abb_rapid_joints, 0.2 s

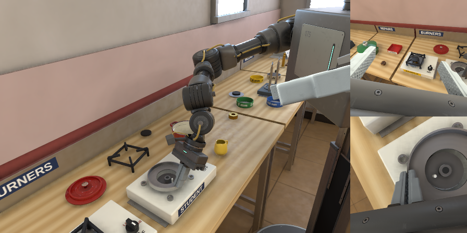R joints 76 -7 -97 75 -58 -31 -52, 557 136 938, 39 30 -87, 58 -81 -1, 3. L joints 63 118 -39 142 -31 -5 -79, 413 447 1357, 93 -20 -31, -30 -89 -34, 110. Torso joints 833. Camera 536 711 1464, 3 -89 -45, -100 -1 -6
T_ROB_R: MoveAbsJ [76.4,-7.0,-96.7,75.2,-57.8,-31.3,-52.2], vmax, fine, tool0;
T_ROB_R: g_MoveTo 2.7;
T_ROB_L: MoveAbsJ [63.3,117.5,-39.4,142.2,-30.5,-5.3,-79.2], vmax, fine, tool0;
T_ROB_L: g_MoveTo 110.0;
Set_torso [833.5];

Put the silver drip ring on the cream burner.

T_ROB_R: MoveAbsJ [75.5,-6.8,-97.3,74.9,-56.1,-31.5,-53.2], vmax, fine, tool0;
T_ROB_R: g_MoveTo 0.0;
T_ROB_L: MoveAbsJ [63.4,117.6,-39.5,142.2,-30.5,-5.2,-79.2], vmax, fine, tool0;
